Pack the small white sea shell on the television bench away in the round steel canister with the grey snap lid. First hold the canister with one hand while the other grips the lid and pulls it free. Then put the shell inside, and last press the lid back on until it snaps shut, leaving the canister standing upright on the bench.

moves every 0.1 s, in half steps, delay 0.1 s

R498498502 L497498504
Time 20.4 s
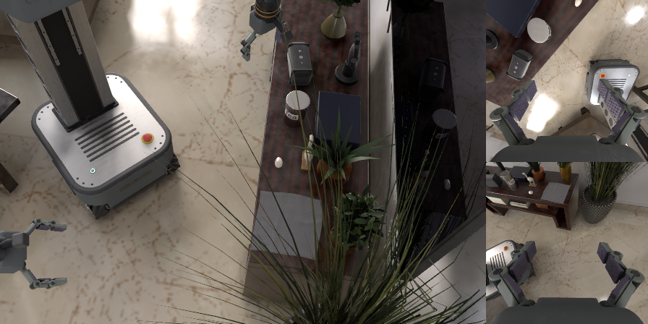C561 R412760334574565518514511402106e339726399 L525761485500600500421500439106e496686559

R498502502 L497500504e500506500
R498510502e502512498 L497510504e500516500
R500524502e504526499 L497522504e500528500
R500540500e504540499 L497538504e500544500
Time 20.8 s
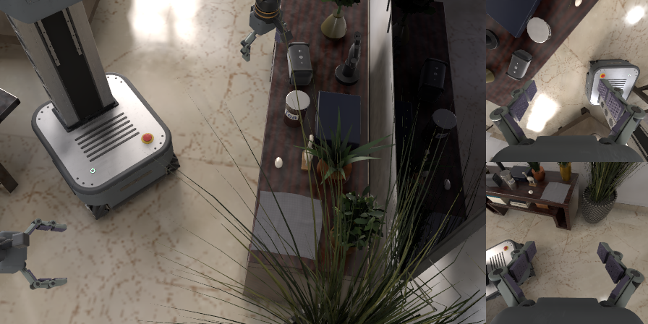C561 R412760334574565518514511402106e339727399 L525761485500600500421500439106e496686559

R500554500e504552499 L498554502e496572501
R500568500e506560501 L498568502e489598502
R498570502e504562501 L498570502e489602502
R498566502e504562501 L499566504e492590501
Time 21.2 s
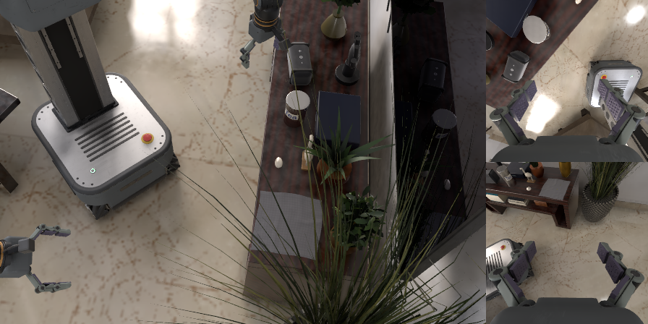C561 R412769334574565518514511402106e340734399 L524770485500600500421500439106e496695560

R498562502e502560500 L499562504e496576499
R498560502e502560498 L499558504e498568500
R500560502e502560498 L498558502e498566500
R500560502e502560498 L498558502e498566500
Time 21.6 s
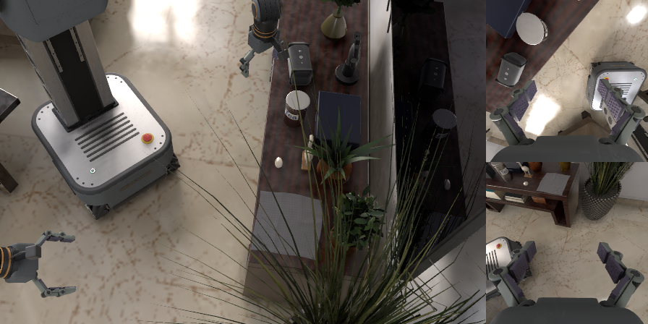C561 R412779334574565518514511402106e340743399 L525780485500600500421500439106e495707560

R500558502e502560498 L498558502e500564500
R498556502e502560498 L497556504e500560500
R498558502e502558498 L499558504e498564500
R498556500e502558498 L499554504e500560500
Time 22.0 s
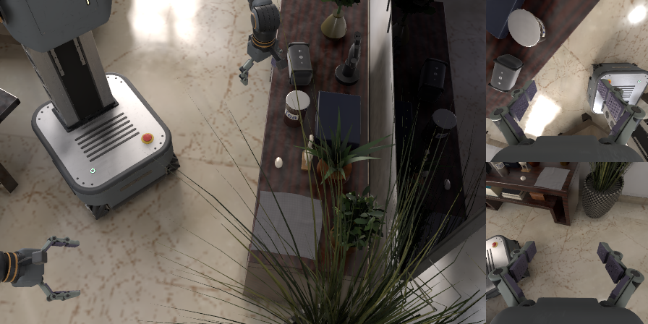C561 R412788334574565518514511402106e340752399 L524789485500600500421500439106e495717560

R498556500e502558498 L500556502e500562500
R500558500e502560498 L498556502e500564500
R500556502e502560498 L498554502e502556500
R500548502e500558498 L498546502e508532499
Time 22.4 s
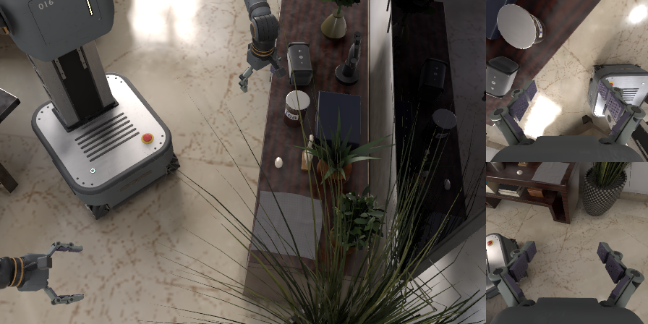C561 R412797334574565518514511402106e340761399 L525798485500600500421500439106e495725560

R500534502e498546498 L498534502e509512497
hold
hold
hold
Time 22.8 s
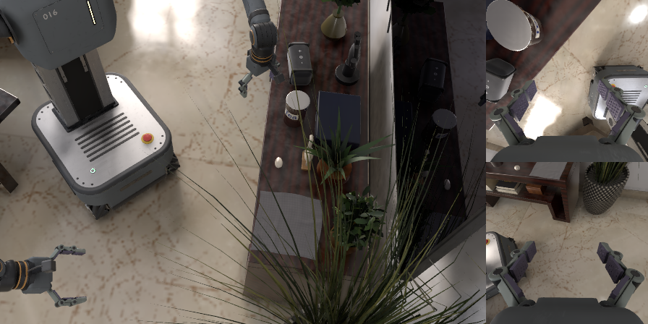C561 R412803334574565518514511402106e339769399 L525803485500600500421500439106e496729559

hold
L495508495501492496500
L491518484501484492500
L484534467502472488500
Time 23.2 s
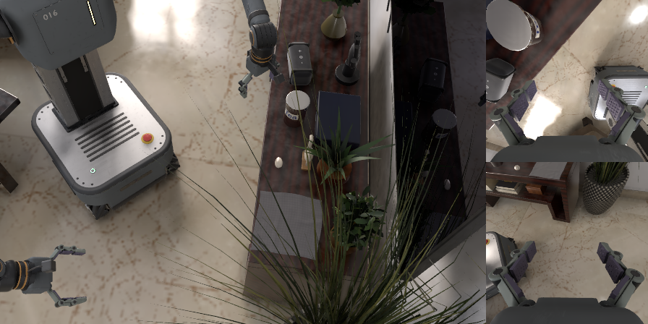C561 R412803334574565518514511402106e339769399 L524804485501600500422501438106e496730560

L482546454503462482500
L482554444504456480500
L484556442504452478500
L491556446502450476500
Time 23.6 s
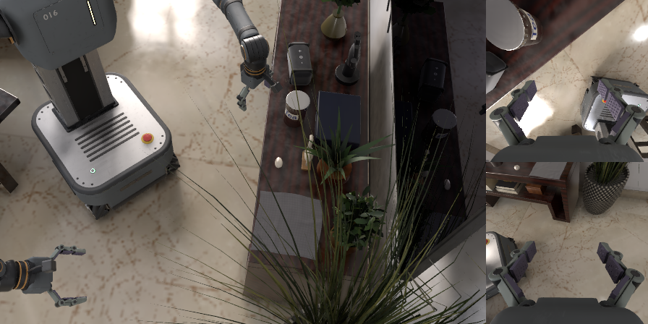C561 R412803334574565518514511402106e339769399 L522811478508600502434507425106e487759553

L502554454500450476500
L519550463497452473500
L535540476493454472500
L558520494487456469500
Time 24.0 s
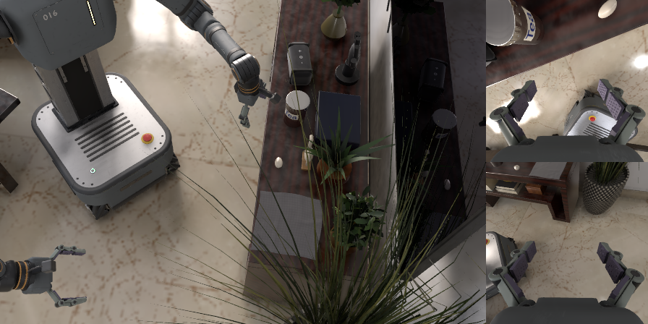C561 R412803334574565518514511402106e339769399 L523819471519598506457514411106e474779538

L576494516481460468500
L595464539477466469500
L600438554477474471500
L593424561478484476500
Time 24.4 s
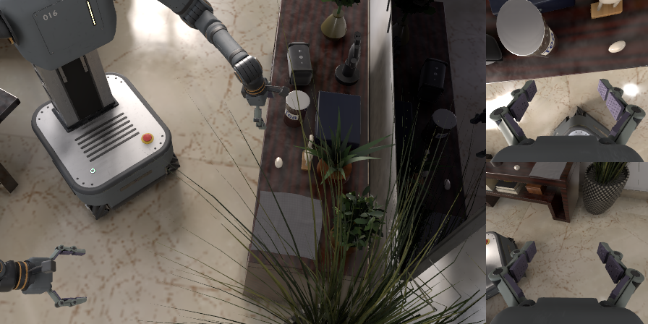C561 R412803334574565518514511402106e339769399 L533820472531595504476512404106e474778539

L583422561481490480500
L568434553484496487500
L558460539488498490500
L546482525
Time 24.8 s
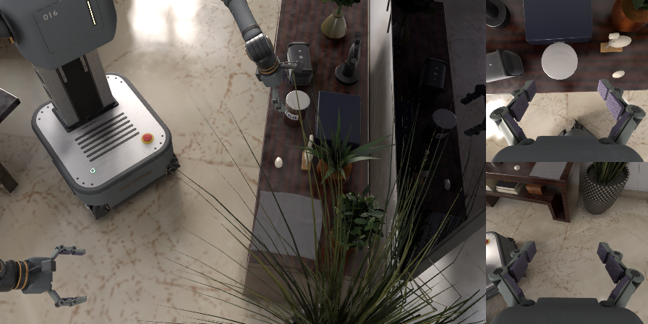C561 R412803334574565518514511402106e339769399 L547808482543590496485503401106e488754557

L532496514494500497500
hold
hold
R498498502
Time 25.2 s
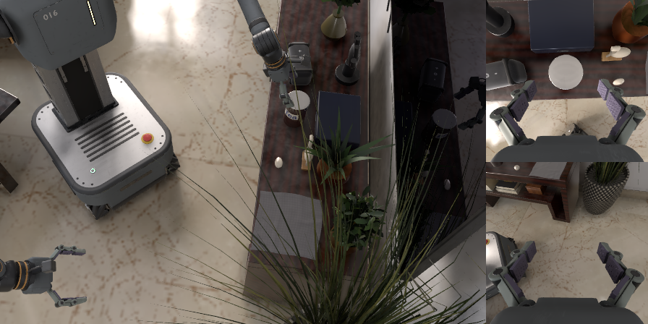C561 R412803334574565518514511402106e339769399 L552807484544589493485500401106e492741560

hold
hold
L504510503500500498487
L510524502
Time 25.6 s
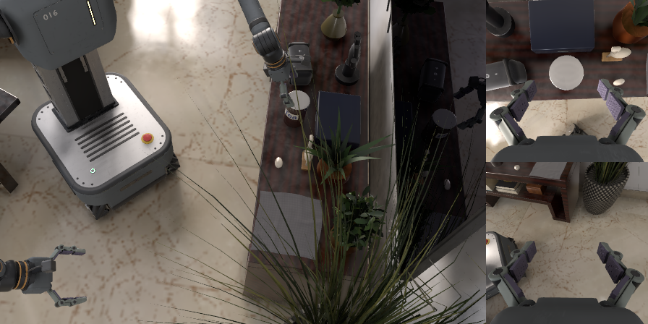C561 R412803334574565518514511402106e339769399 L553807484545589493485500401106e493741560

L518540501
L520548500
L521548498
L518542499
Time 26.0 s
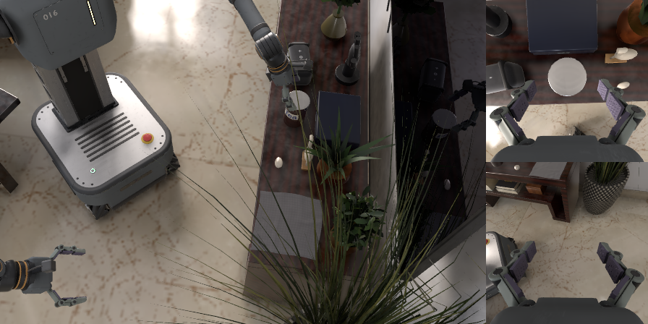C561 R412803334574565518514511402106e339769399 L556813484545589493485500401105e489751558

L512530500
hold
hold
L498500500500500500466
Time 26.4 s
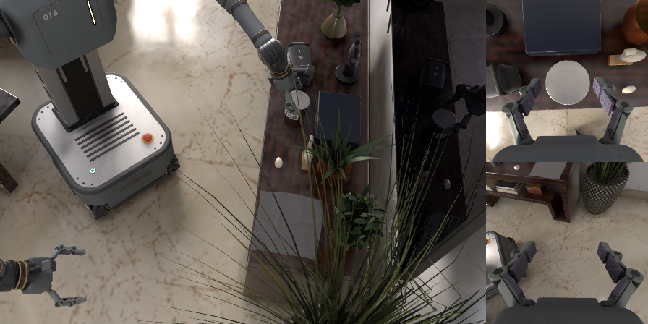C561 R412803334574565518514511402106e339769399 L558818484545589493485500401093e486759555

hold
hold
hold
L500498502
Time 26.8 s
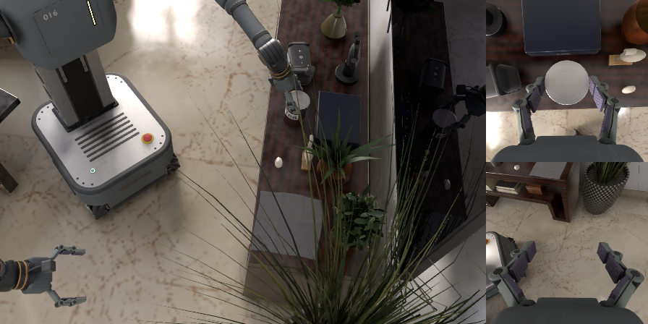C561 R412803334574565518514511402106e339769399 L557818484545589493485500401078e486759554

hold
L498494502
L494474499500502500500
L483452493500506500500
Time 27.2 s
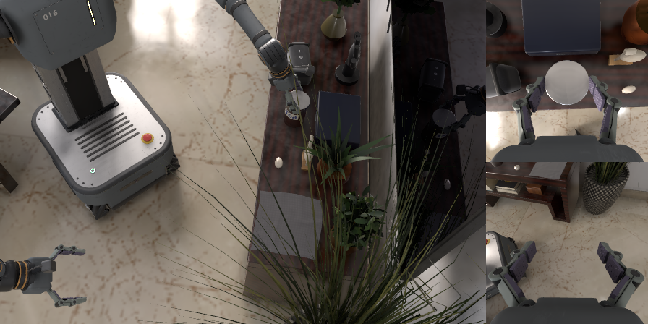C561 R412803334574565518514511402106e339769399 L557818484545589493485500401077e486759555

L452442473500520500500
L419448453500534500500
L393468438500546500500
L382484432500552500500
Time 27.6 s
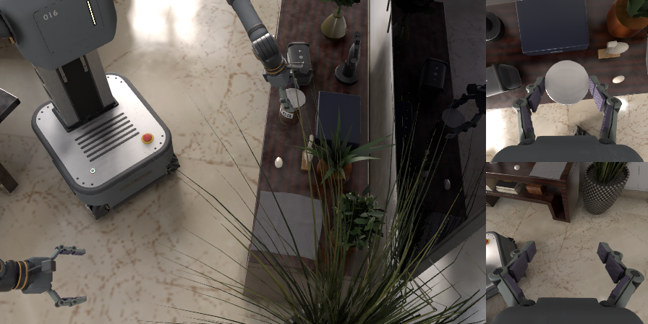C561 R412803334574565518514511402106e339769399 L551811480544589489475500403077e489752558

L382498432500556500500
L384506433500556500500
L388510435500558500500
L391514438498556500500
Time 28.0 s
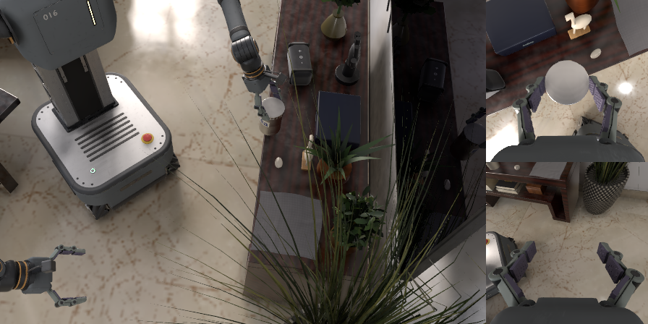C561 R412803334574565518514511402106e339769399 L533811470540589478449501414077e487753560

L397516441498556500500
R501500504 L402518444500556502500
R507508519501498496500 L406520445500556502500
R515520539501494492500 L410522447500556500500
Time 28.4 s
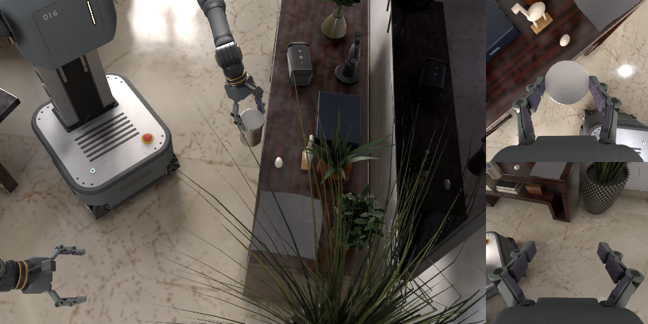C561 R412803334574565518514511402106e339769399 L518813461531589467426501433077e478765558

R529538568502488488500 L412526448500556500500
R538552594501484484500 L413528450500556500500
R547562612501482482500 L417528451500556500500
R550564621502480480500 L419530453500556500500
